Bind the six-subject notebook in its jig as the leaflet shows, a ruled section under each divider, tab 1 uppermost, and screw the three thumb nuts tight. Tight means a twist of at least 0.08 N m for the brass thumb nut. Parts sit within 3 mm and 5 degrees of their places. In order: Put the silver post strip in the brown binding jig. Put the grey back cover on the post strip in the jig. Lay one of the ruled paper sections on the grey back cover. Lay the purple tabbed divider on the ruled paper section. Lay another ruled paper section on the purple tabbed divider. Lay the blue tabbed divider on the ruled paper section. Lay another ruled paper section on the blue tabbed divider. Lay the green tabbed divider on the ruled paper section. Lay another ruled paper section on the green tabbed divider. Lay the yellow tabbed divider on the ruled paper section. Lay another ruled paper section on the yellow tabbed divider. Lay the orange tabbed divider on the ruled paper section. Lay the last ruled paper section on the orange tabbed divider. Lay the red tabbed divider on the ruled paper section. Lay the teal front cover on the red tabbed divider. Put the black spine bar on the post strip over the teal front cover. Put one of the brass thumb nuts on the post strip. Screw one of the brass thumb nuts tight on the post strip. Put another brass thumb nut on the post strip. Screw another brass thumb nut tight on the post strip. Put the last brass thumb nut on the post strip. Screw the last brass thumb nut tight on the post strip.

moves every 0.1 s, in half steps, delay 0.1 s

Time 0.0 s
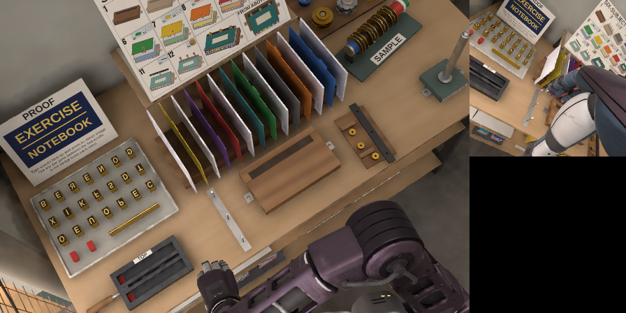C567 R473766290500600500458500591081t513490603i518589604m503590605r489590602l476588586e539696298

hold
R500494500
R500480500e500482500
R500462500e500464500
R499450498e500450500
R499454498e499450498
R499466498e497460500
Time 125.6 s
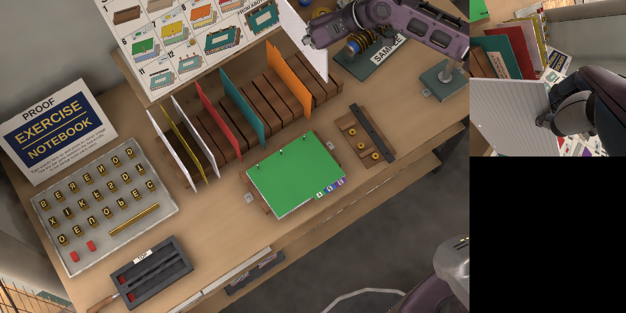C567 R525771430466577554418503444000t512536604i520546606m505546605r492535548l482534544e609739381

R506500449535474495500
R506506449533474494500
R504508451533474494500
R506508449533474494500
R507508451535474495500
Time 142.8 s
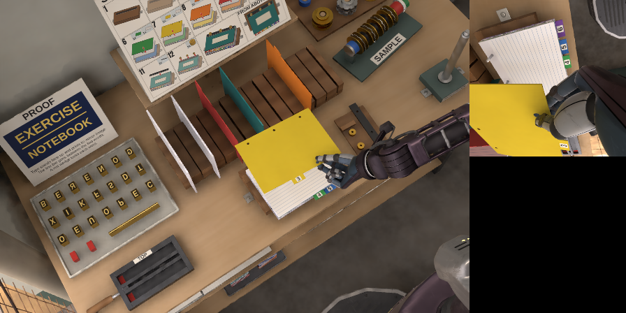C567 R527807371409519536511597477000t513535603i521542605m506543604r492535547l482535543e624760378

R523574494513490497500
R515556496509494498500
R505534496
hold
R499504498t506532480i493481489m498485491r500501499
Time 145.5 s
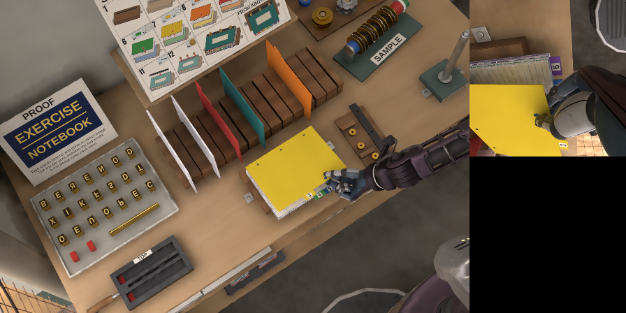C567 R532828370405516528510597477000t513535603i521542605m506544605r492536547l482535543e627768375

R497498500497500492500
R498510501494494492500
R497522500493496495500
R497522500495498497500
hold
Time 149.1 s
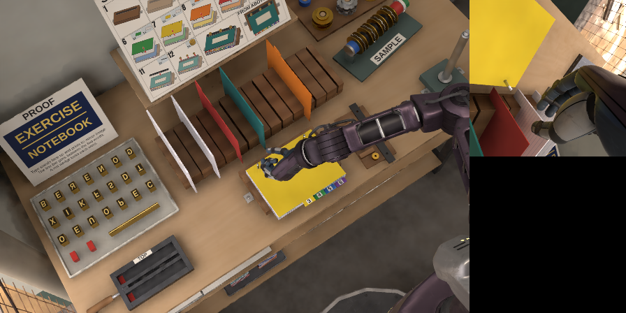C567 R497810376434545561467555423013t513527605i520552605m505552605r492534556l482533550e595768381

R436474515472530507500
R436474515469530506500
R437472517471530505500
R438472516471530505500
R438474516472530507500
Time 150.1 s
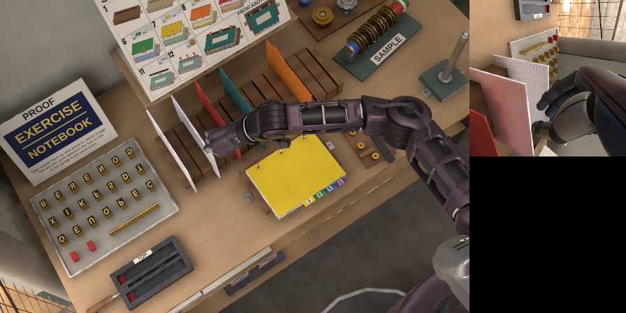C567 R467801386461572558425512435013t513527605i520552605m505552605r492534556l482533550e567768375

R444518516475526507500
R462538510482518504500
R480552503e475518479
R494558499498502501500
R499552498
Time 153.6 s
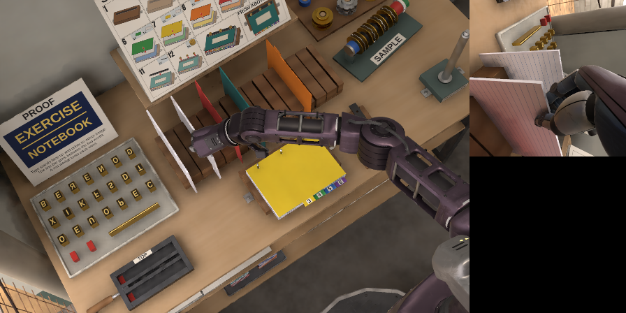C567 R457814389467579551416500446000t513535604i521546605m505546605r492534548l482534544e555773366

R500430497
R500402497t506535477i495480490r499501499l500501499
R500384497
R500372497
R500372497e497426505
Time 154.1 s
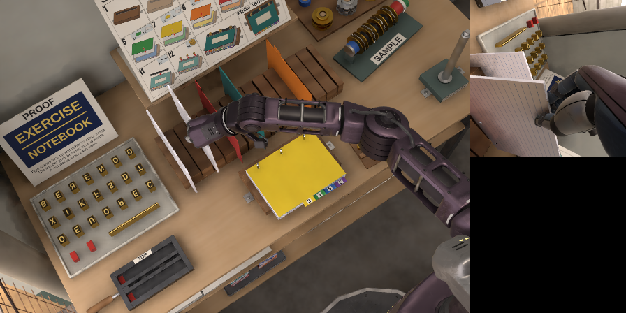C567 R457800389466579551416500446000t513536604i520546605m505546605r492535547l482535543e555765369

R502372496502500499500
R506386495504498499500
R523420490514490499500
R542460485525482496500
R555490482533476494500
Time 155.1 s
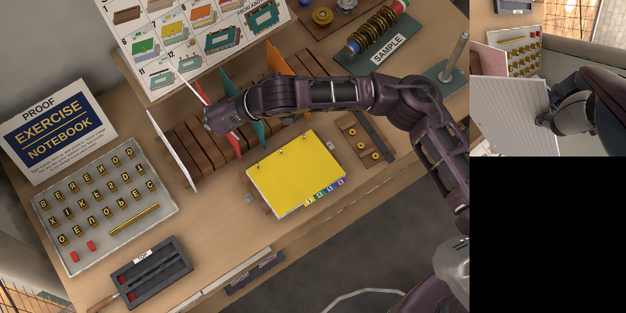C567 R472769385457562565431523432000t513536604i519546606m505546605r491535547l482535542e569750377

R559514481536474494500
R559518481536472494500
R559520481535474493500
R558522482535474493500t505534478i496479489r500501500e560500511
R558524482535474493500e561502510
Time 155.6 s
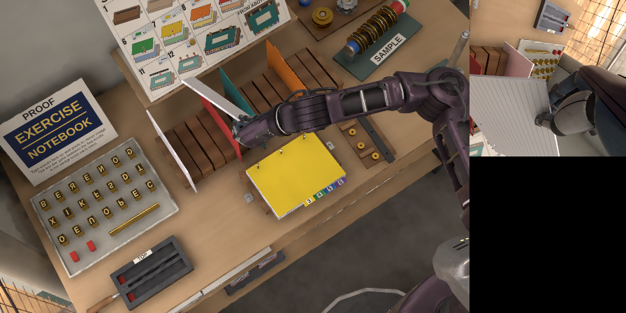C567 R484772382446546570446544429000t513536604i519546606m505546605r491535547l482535542e583752381

R559526484536474494500e562502507
R560530483536474494500
R559532484536474494500
R559534484535474493500
R559536484535474493500
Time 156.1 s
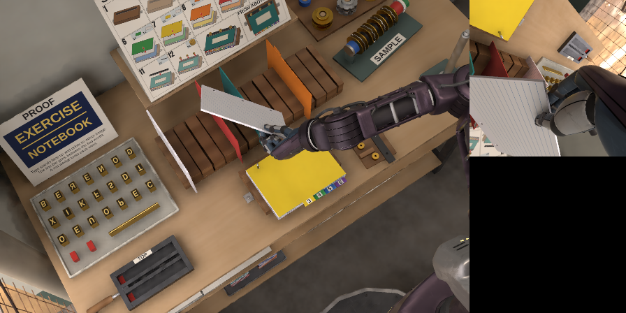C567 R499779378432527568465569437000t513536604i520546606m505546605r491536547l482535542e597753383

R558538482535474493500
R558540482536474494500
R557542485536474494500
R558546487536474494500
R558550487536474494500
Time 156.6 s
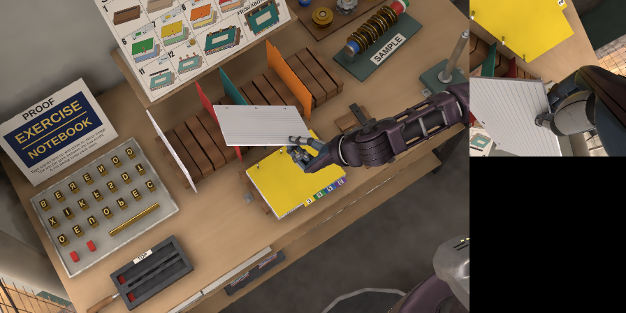C567 R511786375420514559479585451000t513536604i520546606m505546605r491536547l482535542e612757382

R557554485536474494500
R553566486533476494500
R547578488529478495500
R539588492525482496500
R534592491520484497500
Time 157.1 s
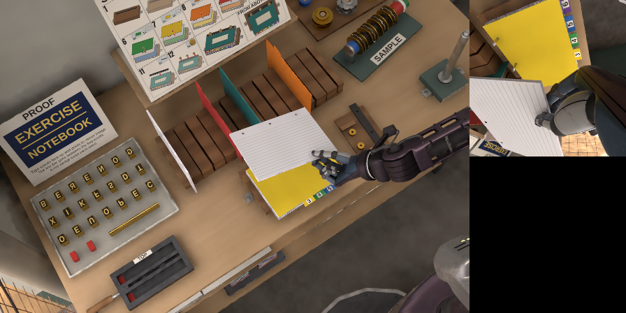C567 R525801371409503542492597476000t513536604i520546606m505546605r491536547l482535542e625763377

R529590492519486498500
R527584492516488498500
R518566494512492498500
R509546495506496498500
R502524499
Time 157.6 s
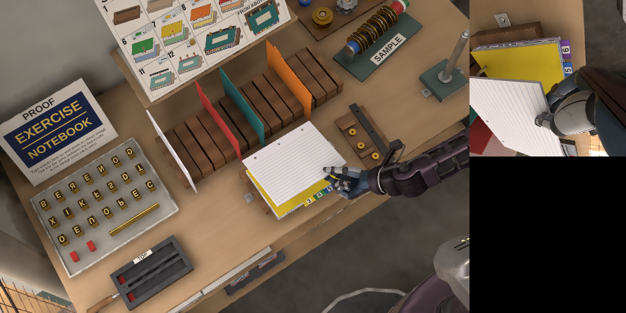C567 R532821370405500532496599489000t513536604i520546606m505546605r491536547l482535542e630771373

hold
hold
hold
hold
hold
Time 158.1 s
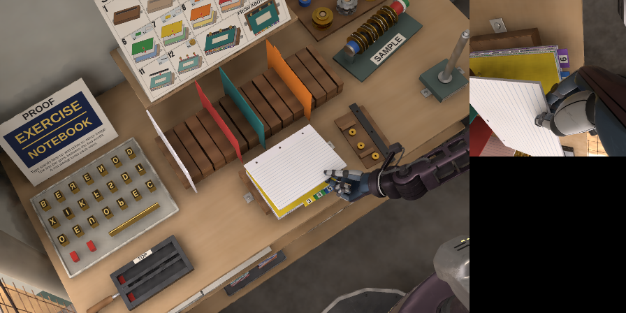C567 R532824370405500532497599490000t513536604i520546606m505546605r491536547l482535542e630773373

hold
R496498498
hold
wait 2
R500508497506504495500
R502518496511508491500
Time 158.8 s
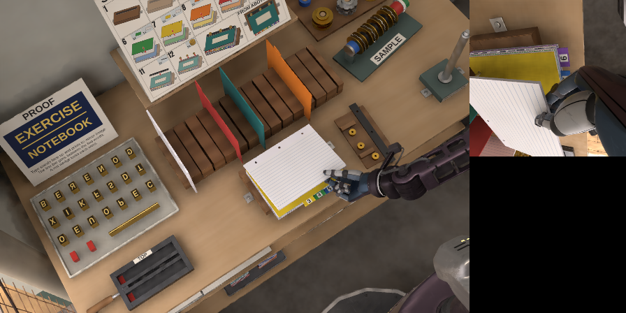C567 R532824370405500532497599490000t513536604i520546606m505546605r491536547l482535542e630773373

R501524494
R500520497505502496500
R498512501502494499500
R500506500500490500500t504534479i495479488
R499502498500504500500
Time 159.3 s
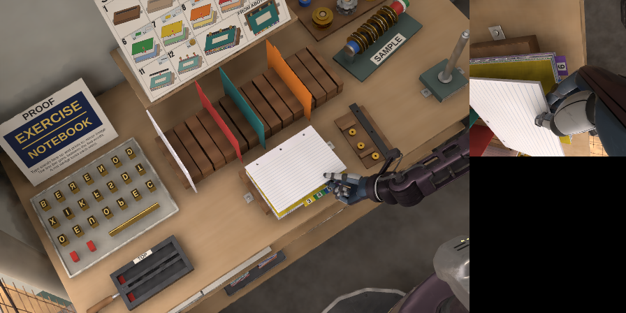C567 R532828369406502534501600495000t513536604i520546606m505546605r491536547l482535542e628776373

R499500496500518497500
R496498495499514496500
R497498500495498494500
R498502501492492493500
R498508501492496493500
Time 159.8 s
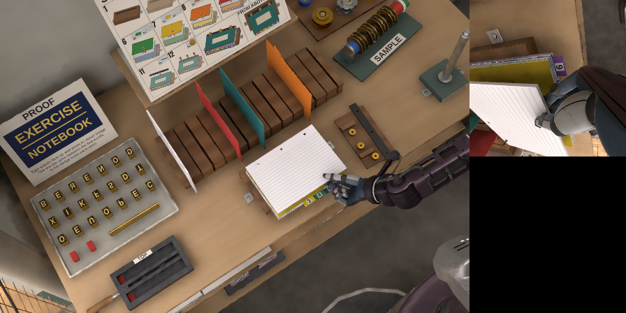C567 R532829369407505537503600494000t512535604i520545605m505545605r491536547l482535542e626776374

R497508500t506535478i495481490m498483490
R497504500499500498500
R499500498
hold
hold
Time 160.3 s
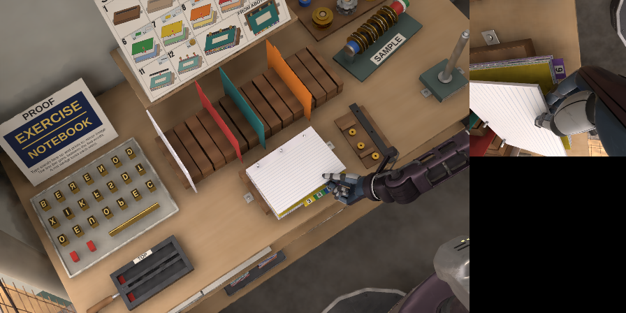C567 R531830370407509535506599490000t513535604i520545605m506545605r491536547l482535542e626775374

Rt502520491i498490495m498491495
R499498498t499500500i500499500m500499500
R499496498t500498500i500502500m501502500
R499494498t500496500i500504500m501504500
R500492497t500493499i500507499m500508499r500500501l500499501
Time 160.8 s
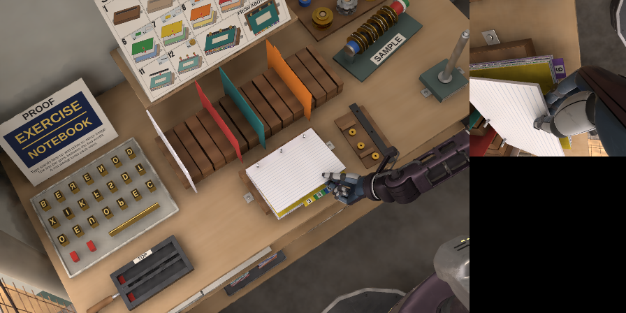C567 R532830370407509535506599490002t513532605i520547605m506547605r491536547l482535542e626775374

R502494493i500507499m499507500r500500503l501497503
R510498487t500496500i500506500m499503501r500499503l500499504
R518504478r500498505l500499503
R525502470i500500501r500499503l500500504
R525494467i500497500m500498499r500500503
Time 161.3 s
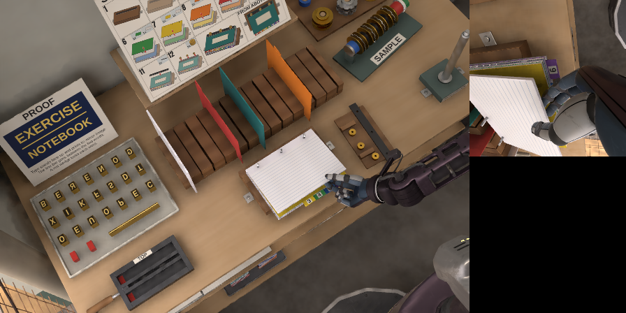C567 R533829368407509535506599491016t512526605i520555605m505554606r491535551l482534546e627775374

R518476478r500500502l501500503
R508462488497500500500
R496462508488508502500r500500501
R487470526480516503500r500500501
R483476539472524507500
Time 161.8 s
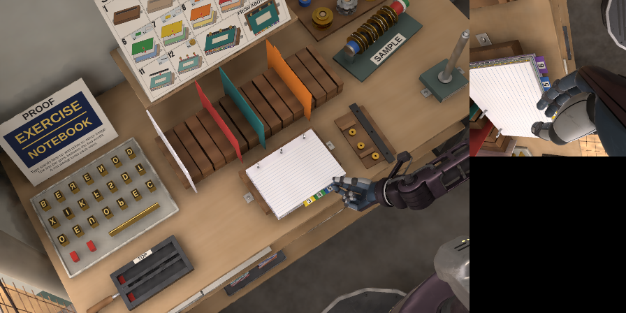C567 R537823365408510538505599486014t513526605i520553605m505552605r492535554l482533550e631772373

R482476545468526508500r500499501
R482476545466528509500
R484476544466528509500
R482476545466528509500
R482476545465526507500e492474509
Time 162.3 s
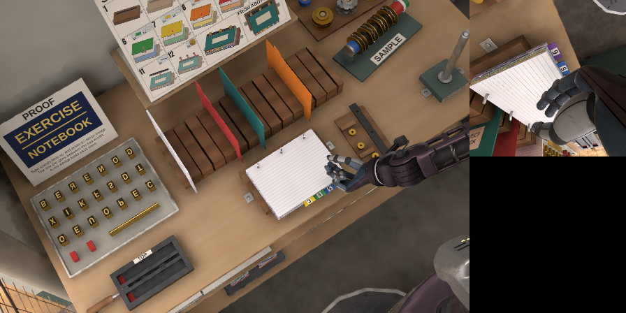C567 R533818376417516553493592461014t513526605i520553605m505552605r492534555l482533550e630768374

R480474546465526507500
R482474545467528506500
R482476545468528508500
R482476545468528508500
R480474546466528509500
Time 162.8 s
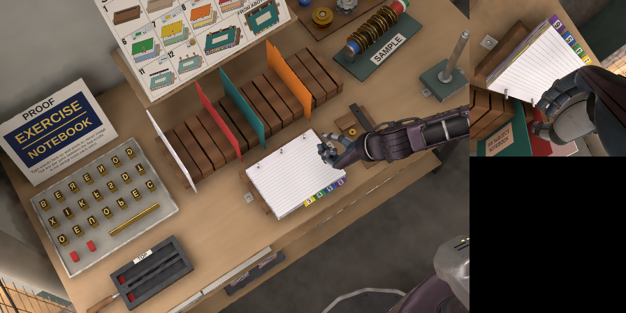C567 R530813387429528564477577441014t513526605i520553605m505552605r492534555l482533550e628763376

R482474545465528507500
R482474545466526509500
R482474545466526509500
R482474548468528508500
R482474548467528506500
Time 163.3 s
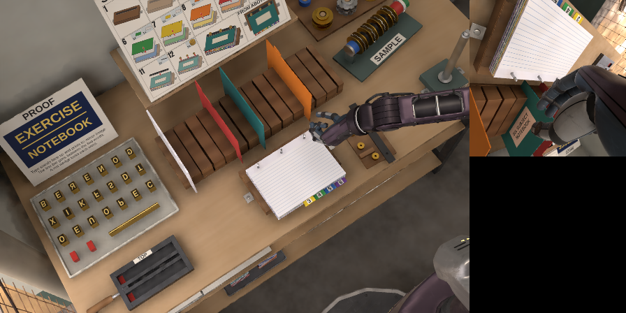C567 R526808399441542569458556429014t513526605i520553605m505552605r492534555l482533550e624760378

R482474548467528506500
R483474546466528509500
R483476546466528509500
R483476546466526509500
R482480548468526508500
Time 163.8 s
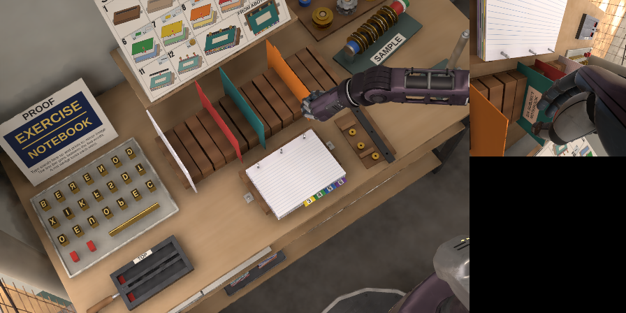C567 R522803410453558567439533428014t513526605i520553605m505552605r492534555l482533550e619759380

R482484548468528508500
R483492546468528508500
R483496546466528509500
R483506546468526508500
R484516544469526506500
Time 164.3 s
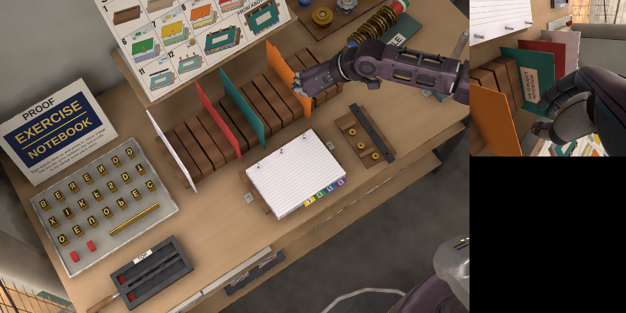C567 R519801422463573558422510438014t513526605i520553605m505552605r492534555l482533550e611760381

R488536530478518505500e466516502
R494554515490510503500
R500560503498504501500
R502554499
R500534497
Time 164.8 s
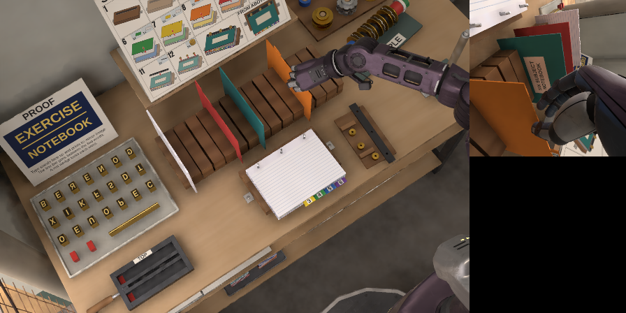C567 R517810427467579552416500446014t513526605i520553605m505552605r492534555l482533550e604764382

hold
hold
hold
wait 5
Rt500506499i500496500m500496500
Rt500506499
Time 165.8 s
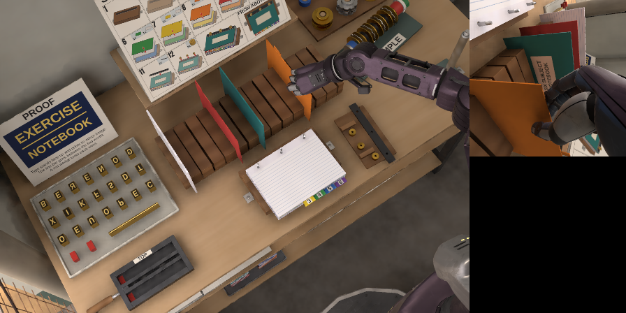C567 R517814427467579552416500446013t513526605i520552605m505552605r492534555l482533550e603767381

Rt500505500i500496500m500496500
Rt500503500i500495500m500496500
Rt500503500m500496500
Rt500504500i500495500m500496500
Rt500504500i500496500m500496500
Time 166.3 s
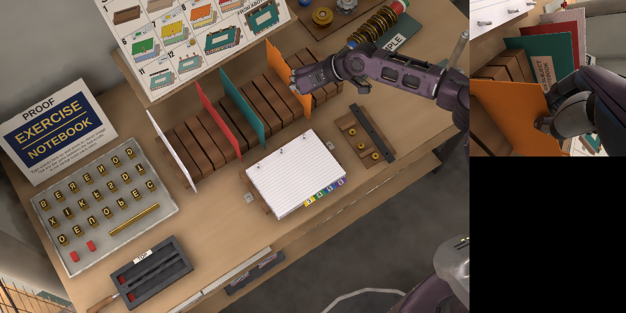C567 R517814427467579552416500446000t513533604i520546605m505545605r492534555l482533550e603767381

Rt501506498i499497499m500497499
R500498497t503521490i497491495m499491494r500500498l500500498
Rt505533480i496485491m498485490
Rt505534478i496483491m498484489r500500497
Ri496482490m498483489l501500498
Rr500500498
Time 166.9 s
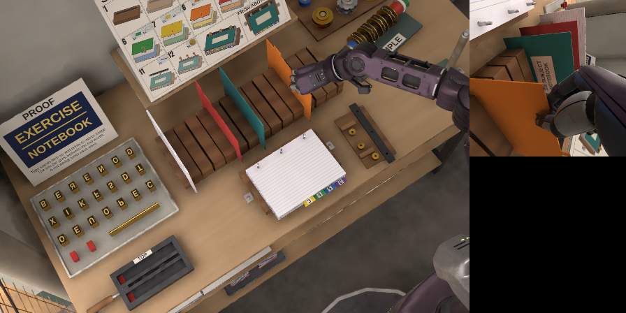C567 R517814427467579552416500446000t513536604i518544605m506544605r492534554l482533548e603767381

Rr500500498l501500498
Ri496482491r500500498l500500498
hold
R500496497r500500498l500500498
R500494497
R500488497
R500480497r500501499l500501499
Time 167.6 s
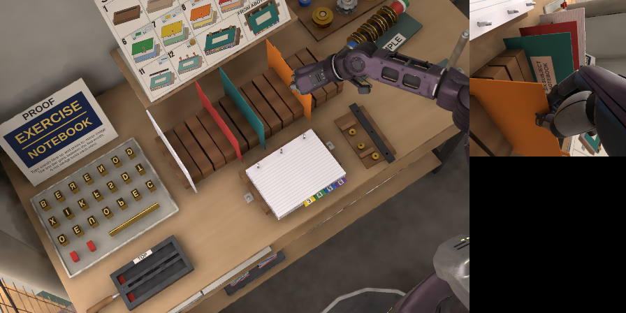C567 R517814427467579552416500446000t513536603i519544605m506544605r492533549l482533544e603767381

R500458497
R500434497
R500404497
R499388496r500501499l500501499e505446506
R499374496e502440506
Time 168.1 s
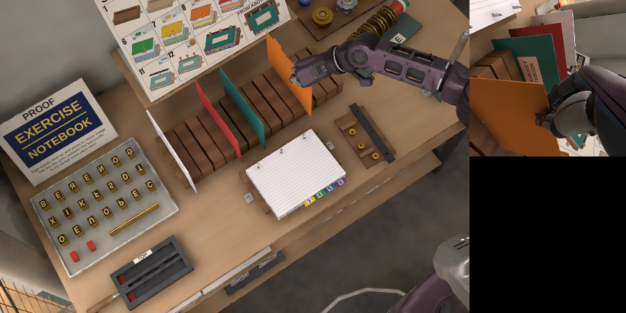C567 R517803427467579552416500446000t513536603i519544605m506544605r492534548l482534544e605762382

R500374497
R501380494502498499500
R501392492504496499500t505531480i496481490r499501499
R504426476515486496500e510462497
R509460463523478494500
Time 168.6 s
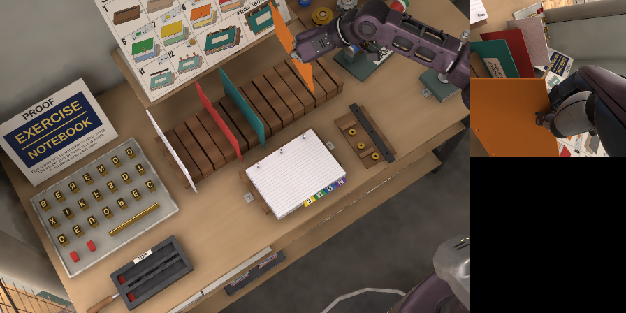C567 R517775426466578552417501445000t513536603i519544605m506544605r492535547l482535543e605749383

R514486453531472494500
R513496452531472494500t504532480i495483491
R513502452532470492500
R511506453532470492500
R511508453532470492500
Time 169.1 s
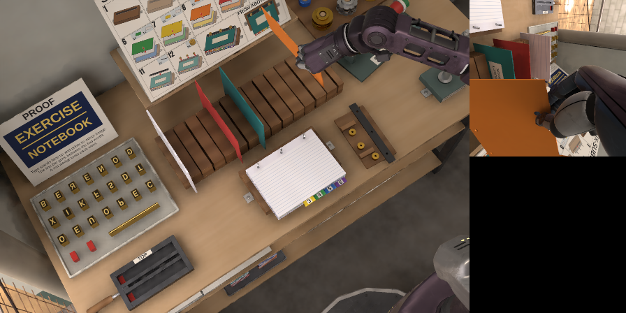C567 R519770419459569560428516433000t513536603i520544605m506544605r491536547l482535543e611746381

R513512452531470494500
R513514452531470494500
R514516453531470494500
R512518454531472494500
R511520453532472492500
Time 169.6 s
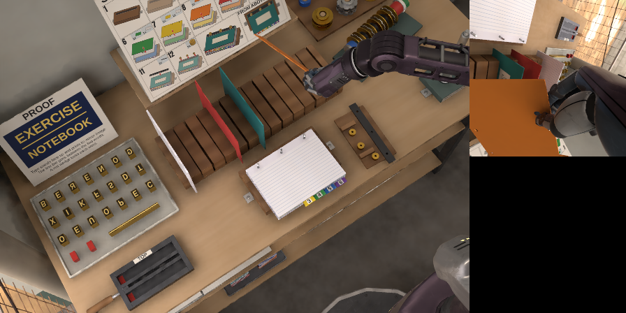C567 R522773407446553565449541425000t513536603i520544605m506544605r491536547l482535543e618748380

R511524453532472492500
R512526454532470492500
R512528454531470494500
R512528454531470494500
R512530454532470492500
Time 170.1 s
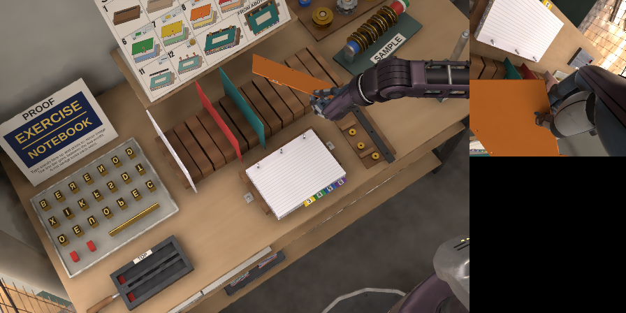C567 R525778397434540563469563429000t513536603i520544605m506544605r491536547l482535543e624750378

R512534454532470492500
R511536456532470492500t504531480m498482488e519506492
R512536457531470494500e518504494
R512538457532470492500
R512540454531472494500
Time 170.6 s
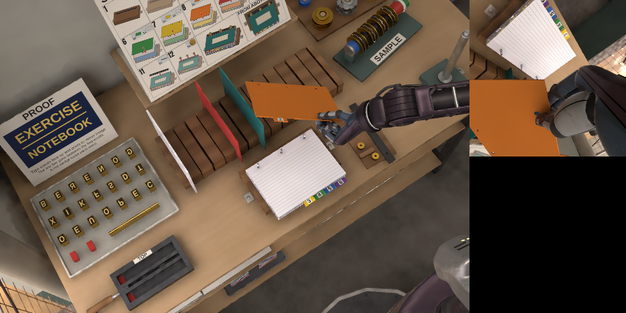C567 R527785388422529556487579441000t513536603i520544605m505544605r491536547l482535543e628752377

R511544456531472494500
R511550456531472494500
R510562458531472494500
R510576461528474493500
R508586468523478494500
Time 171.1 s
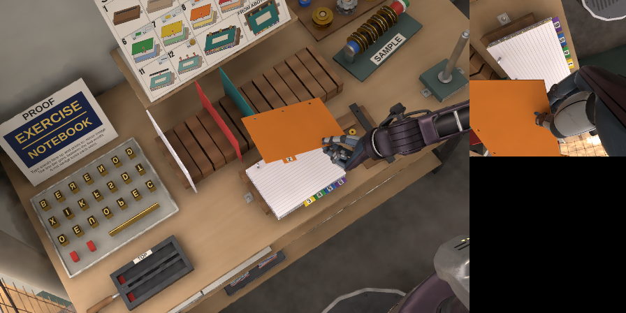C567 R530796377411521542505593464000t513536603i520544605m505544605r491536547l482535543e630756376

R507590474519482495500
R505588478516486498500
R505582481513488497500
R503566485509490498500
R503546490506494498500
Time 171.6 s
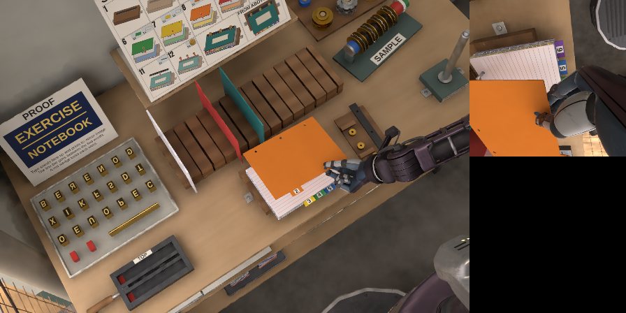C567 R531817371407518531512597480000t513536603i520544605m505544605r491536547l482535543e628765375

R501524494
hold
hold
hold
hold
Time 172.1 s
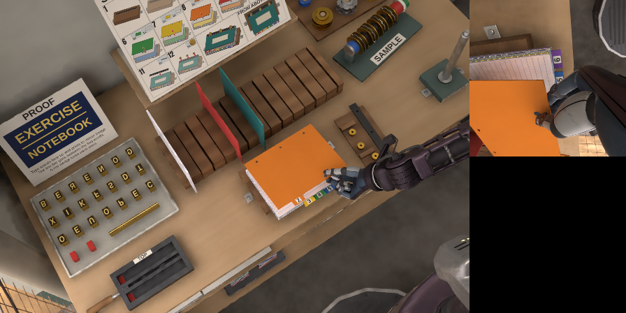C567 R532823369406518529513598483000t513536603i520544605m505544605r491536547l482535543e628768375

hold
R498500501
hold
hold
Rt504531481i495482490
hold
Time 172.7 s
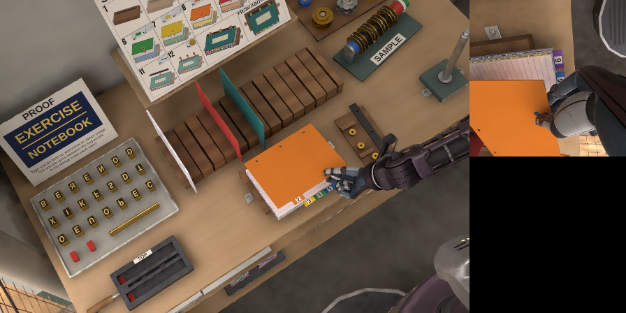C567 R532823370406518529513598483000t513536603i520544605m505544605r491536547l482535543e628768375

hold
R499510498502502496500
R500520497505502491500
R500524497
R499520498
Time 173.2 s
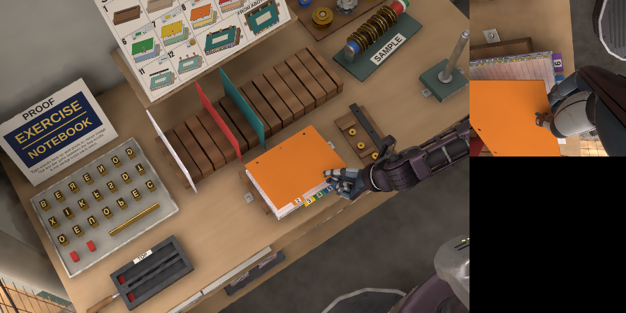C567 R532825370407521530517597484000t512536603i519544605m505544605r491536547l482535543e626769375

R500514500500496500500
R500506500501492502500
R500502500500502500500
R498500497500512497500
R496500495498510494500
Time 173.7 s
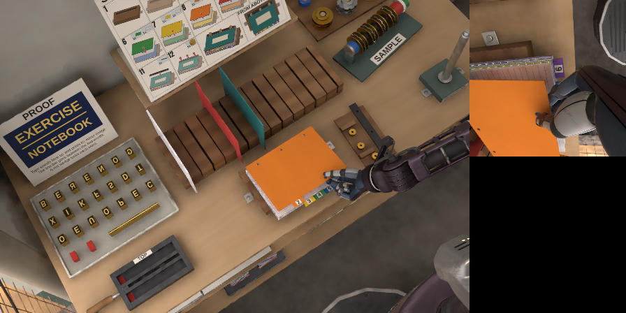C567 R532828370406521529517597485000t512536603i519544605m505544605r491536547l482535543e626770375

R496498498497498492500
R498508501492494493500
R498516501492496493500
R497516500495500497500
hold
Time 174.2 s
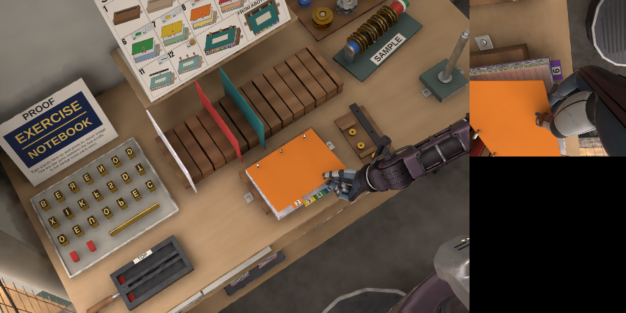C567 R532830370408527530522596481000t512536603i519544605m505544605r491536547l482535543e624770376

R499502498
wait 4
R499502498
hold
hold
hold
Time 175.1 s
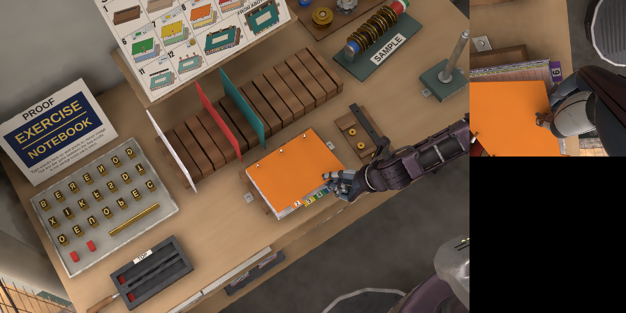C567 R532831370408527530522596480000t512536603i519544605m505544605r491536547l482535543e623770376

R499498498t502524487i497486493m499486491
Rt500509497i499495498m500495498
R499494498t500499500i500501500m500501500
R499494498t500497500i499503500m500503500
R499492496t500496500i499505500m500505500
R502496493t500493500i500507500m500507500r500499503l500499503
R510498484
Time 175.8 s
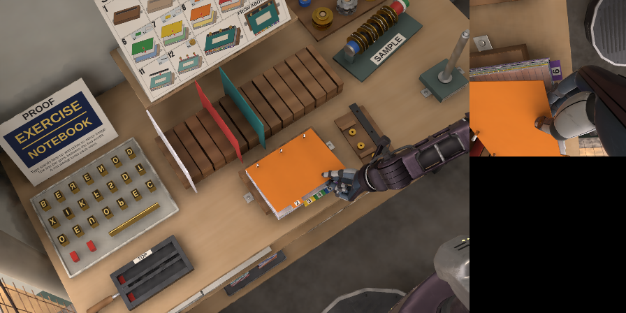C567 R532830370409527530522595480002t512533604i519547605m505547605r491536547l482535543e623770376

R520504477m500503500r500498506l501498505
R525502470l500500503
R525494470r500500503
R518476478r500500502l500500501
R504462486498500501500l500500501
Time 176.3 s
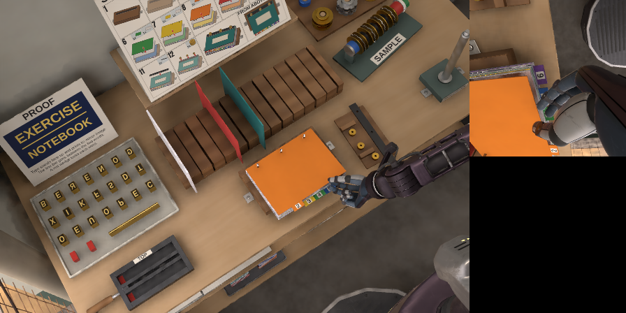C567 R536830365409527530522595480013t512527604i520553605m505552605r491534553l481534548e627770375

R480462498491508502500r500500502
R456472502482518504500l501500501
R435478505474526506500e442504520
R428480506471530508500e435502521
R425478506471530508500l500499501e435504518
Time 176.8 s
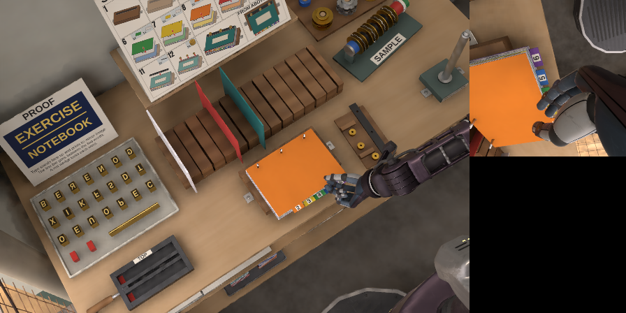C567 R532823364410528534519594472013t512527604i520553605m505552605r491534555l482534549e623769377

R427478504471530508500
R428478506471530508500
R427478507469532509500
R425478506471532508500
R425478506471532508500
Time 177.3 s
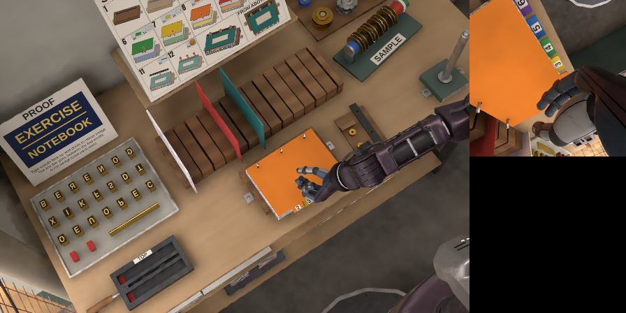C567 R516818367418533548503585447013t512527604i520553605m505552605r491534555l482533550e607771380

R427478504471530508500
R428478506469530509500
R428478506471530508500
R427476507471530508500
R425476506471530508500
